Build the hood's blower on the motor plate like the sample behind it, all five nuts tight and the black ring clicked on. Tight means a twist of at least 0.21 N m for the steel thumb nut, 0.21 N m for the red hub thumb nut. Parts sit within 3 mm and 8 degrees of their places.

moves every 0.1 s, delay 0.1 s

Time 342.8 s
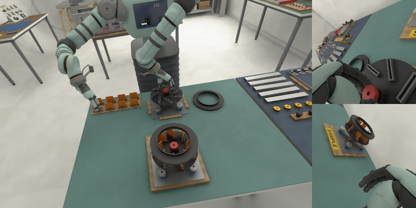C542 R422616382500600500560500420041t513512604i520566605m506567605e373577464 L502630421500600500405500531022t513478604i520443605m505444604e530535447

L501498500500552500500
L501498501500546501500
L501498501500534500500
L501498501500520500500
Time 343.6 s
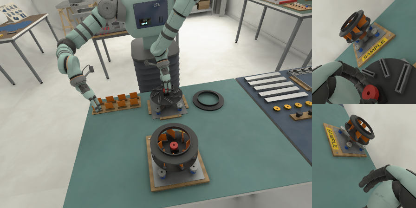C542 R422616382500600500560500420041t513512604i520566605m506567605e373577464 L502630421501600500470500595022t513478604i520443605m505444604e537526447

Lt501492498i499504499m500503499
L500498500t500501500i501500500m500500499
L500498500500499501500i501499500m500499500
L501498501500498501500t500501500i500498500m500498500
L501499501500496500500t500501500i500497500m500498500
L500499501500492500500t500503500i500496500m500497500
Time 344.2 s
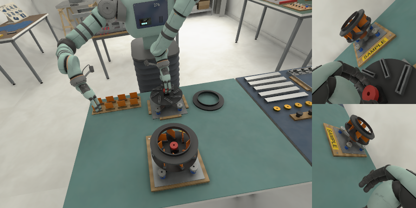C542 R423616382500600500560500420041t513512604i520566605m506567605e373577464 L502630421500600500468500595026t513480605i521441605m505442604e538526447

L500499501500481500500t500506500i500496500m500495500
L501498501500468500500m500496501
L501498501500459500500t500503500
L501499501499454500500
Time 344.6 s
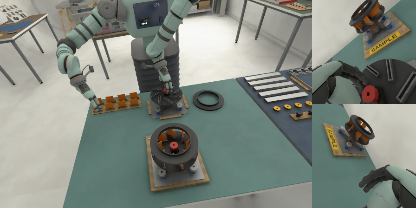C542 R422616382500600500560500420041t513512604i520566605m506567605e373577464 L502630421500600501442500581034t513484605i520437605m505438605e534528447

L501499501500451500500
L501498501500450500500
L501499501500450500500
L501499502500450500500
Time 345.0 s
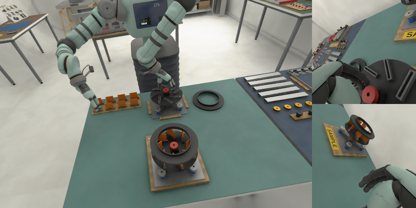C542 R422616382500600500560500420041t513512604i520566605m506567605e373577464 L502630421500600500402500521036t513485605i520437605m505437605e529536447

L501499502500450500500
L501499501500450500500
L501498501500451500500
L501498501500451500500
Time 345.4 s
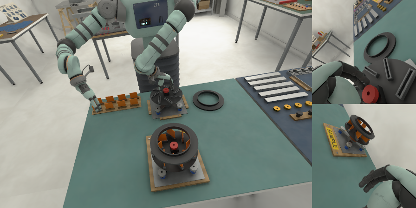C542 R422616382500600500560500420041t513512604i520566605m506567605e373577464 L502630421500600500415500447036t513485605i520437605m505437605e529546446

L502499501500450500500e521521497
L502499501500450500500
L502499502500451500500
L502499502499451500500
